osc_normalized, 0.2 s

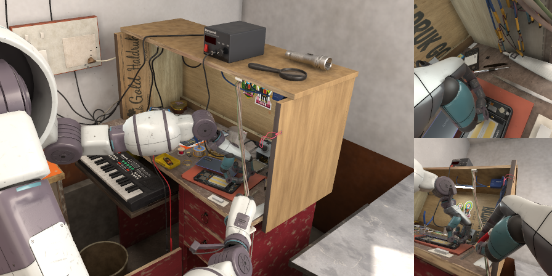R 647 -179 836, 61 61 -50, 56 11 82, 0, tips 21 43 153, 24 70 155, 9 56 79. L 803 -19 772, -4 -11 -99, -92 40 -1, 0, tips 24 -50 133, 28 -65 135, 9 -55 79. Base. Camera -74 -853 1592, 58 66 -47, 76 -65 3

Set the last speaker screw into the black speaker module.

[0.000, 0.000, 0.000, 0.000, 0.000, 0.000, 1.00, 0.000, 0.000, 0.000, 0.000, 0.000, 0.000, 0.000, 0.000, 0.000, 0.000, 0.000, 0.000, 0.000, 0.000, 0.000, 1.00, 0.000, 0.000, 0.000, 0.000, 0.000, 0.000, 0.000, 0.000, 0.000, 0.000, 0.000, 0.000]
